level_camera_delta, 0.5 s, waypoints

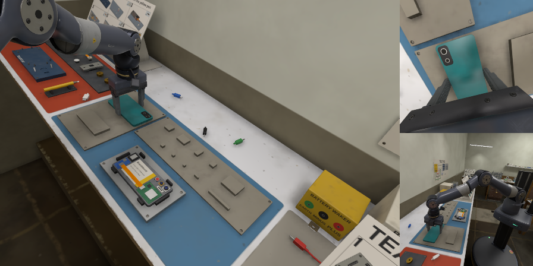R -171 504 680, 0 100 0, -72 0 -70, 78. Base. Camera 522, 9 65 75, 99 -14 0

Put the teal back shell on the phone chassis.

R501485498500500500494 B500500500
